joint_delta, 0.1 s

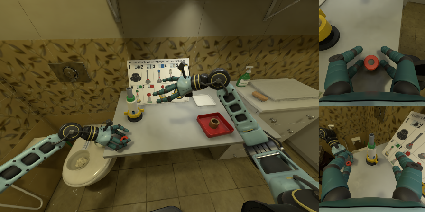R joints 39 40 -15 115 -98 70 -106, 531 -111 1061, 47 78 -41, 85 -52 0, 104, tips 18 -61 131, 19 60 131, -19 60 131, -19 -60 131. L joints 43 58 -55 111 -80 53 -137, 458 93 850, 13 -76 -64, -99 -17 0, 39, tips 18 27 131, 19 -28 131, -19 -28 131, -19 28 131. Torso joints 615. Base. Head -11 41. Camera 136 -17 1322, 73 -15 -66, -20 -98 0

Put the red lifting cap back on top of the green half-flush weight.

R500500500500500500500499t500499500i500500500m500499501 L500500500500500500499487t500494499i500507499m500507499r500493499 B500500500
